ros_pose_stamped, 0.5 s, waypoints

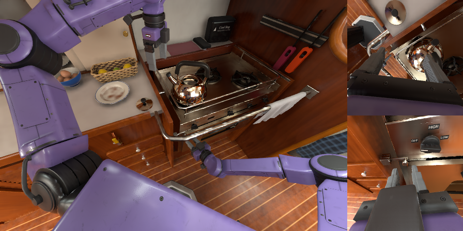R 420 51 790, 55 76 -35, 81 -59 0, 32. L 520 263 1176, 0 2 -100, 100 2 0, 89. Camera 117 28 1437, 54 22 -81, 38 -92 0
right_pose: {position: {x: 0.4199, y: 0.0505, z: 0.7905}, orientation: {x: -0.730, y: -0.374, z: -0.509, w: 0.260}}
right_gripper: {position: 0.0319}
left_pose: {position: {x: 0.5197, y: 0.2631, z: 1.1764}, orientation: {x: -0.698, y: -0.716, z: -0.007, w: 0.005}}
left_gripper: {position: 0.0890}

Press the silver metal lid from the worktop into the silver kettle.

right_pose: {position: {x: 0.3754, y: -0.0141, z: 0.7812}, orientation: {x: -0.730, y: -0.374, z: -0.510, w: 0.261}}
left_pose: {position: {x: 0.4880, y: 0.2893, z: 1.1131}, orientation: {x: -0.782, y: -0.600, z: -0.150, w: 0.078}}
left_gripper: {position: 0.0742}
